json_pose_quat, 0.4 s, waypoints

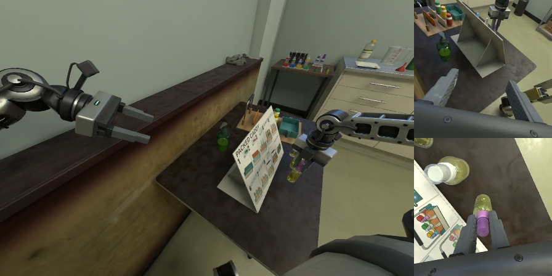R 312 -475 91, 0 0 -100, -96 -27 0, 19. L 438 28 313, -11 -84 -53, -99 15 -2, 75. Base. Head -19 41. Camera 119 -27 527, 71 -25 -66, -33 -95 0
{"right": {"position": [0.312, -0.475, 0.091], "rotation": [0.001, -0.797, 0.603, 0.002], "gripper": 0.019}, "left": {"position": [0.438, 0.028, 0.313], "rotation": [0.361, 0.566, -0.666, 0.325], "gripper": 0.075}, "base": [0.000, 0.000, 0.000], "head": [-0.332, 0.721]}

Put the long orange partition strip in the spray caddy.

{"right": {"position": [0.312, -0.476, 0.090], "rotation": [0.000, -0.797, 0.603, 0.002], "gripper": 0.050}, "left": {"position": [0.438, 0.027, 0.313], "rotation": [0.359, 0.565, -0.667, 0.327]}}
